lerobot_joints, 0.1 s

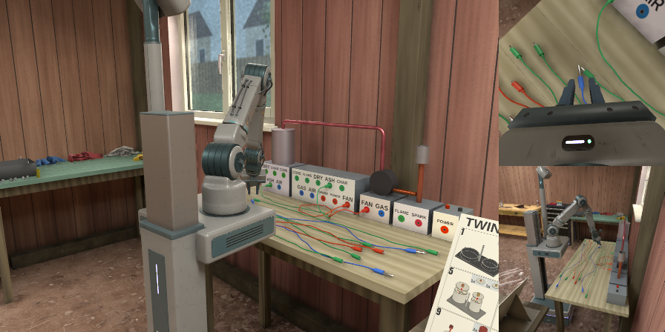R joints -17 41 15 120 4 -9 -23, 510 288 57, 36 35 -87, 70 -71 0, 26. Torso joints 569. Base. Camera -765 -890 522, 71 67 -19, 68 -73 -2
{"j1.pos": -17.1, "j2.pos": 40.8, "j3.pos": 14.9, "j4.pos": 120.4, "j5.pos": 4.2, "j6.pos": -8.9, "j7.pos": -22.8, "grip.pos": 24, "t1.pos": 569.4, "forward.pos": 0.0, "left.pos": 0.0, "turn_left.pos": 0.0}

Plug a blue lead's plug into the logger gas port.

{"j1.pos": -16.8, "j2.pos": 41.2, "j3.pos": 15.1, "j4.pos": 120.4, "j5.pos": 3.8, "j6.pos": -9.1, "j7.pos": -23.0, "grip.pos": 24, "t1.pos": 569.3, "forward.pos": -0.1, "left.pos": 0.0, "turn_left.pos": 0.0}
